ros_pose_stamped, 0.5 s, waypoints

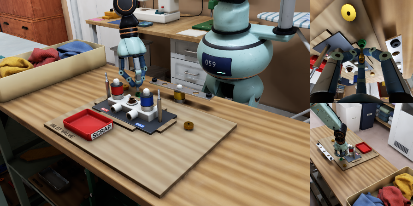R 490 -38 65, 12 24 -96, -56 82 13, 7, tips 0 -11 146, 11 6 146, -10 6 147. Base. Camera 1068 603 436, -64 -62 -46, -68 73 -4
pose: {position: {x: 0.4904, y: -0.0383, z: 0.0646}, orientation: {x: -0.283, y: 0.950, z: 0.098, w: 0.091}}
gripper: {position: 0.0074}
thumb: {thumb_x: 0.0000, thumb_y: -0.0113, thumb_z: 0.1463}
index: {index_x: 0.0112, index_y: 0.0061, index_z: 0.1463}
middle: {middle_x: -0.0096, middle_y: 0.0056, middle_z: 0.1467}
base: {forward: 0.0000, left: 0.0000, turn_left: 0.000}

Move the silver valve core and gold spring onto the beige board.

pose: {position: {x: 0.4890, y: -0.0390, z: 0.0594}, orientation: {x: -0.314, y: 0.939, z: 0.108, w: 0.094}}
gripper: {position: 0.0000}
thumb: {thumb_x: 0.0000, thumb_y: -0.0049, thumb_z: 0.1434}
index: {index_x: 0.0033, index_y: 0.0021, index_z: 0.1425}
middle: {middle_x: -0.0013, middle_y: 0.0001, middle_z: 0.1419}
